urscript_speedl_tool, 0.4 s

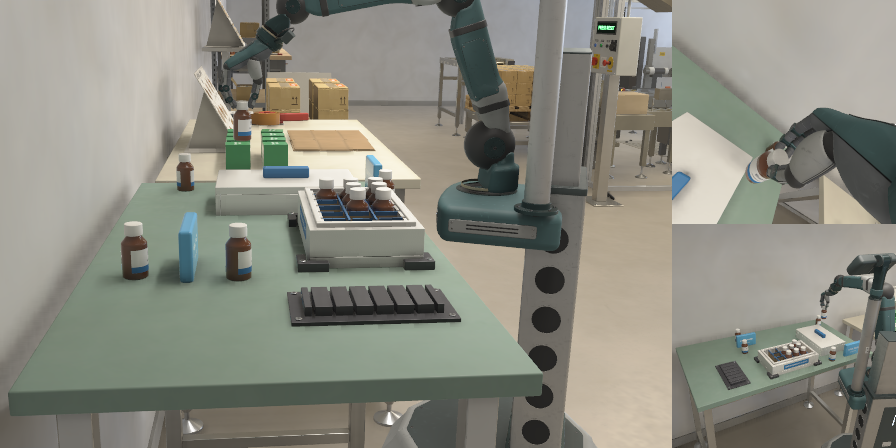R -206 180 1724, 0 100 0, -100 0 -3, 21, tips 15 28 125, 21 64 126, 4 63 125. Base. Camera 393, 0 26 97, 100 -2 0

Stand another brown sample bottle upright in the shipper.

speedl(in_tool([0.215, -0.112, 0.000, 0.00, -0.01, -0.40]), a=5)
rq_move(240)
set_thumb([0.000, 0.000, 0.000])
set_index([0.000, 0.000, 0.000])
set_middle([0.000, 0.000, 0.000])
set_base([0.000, 0.000, 0.000])
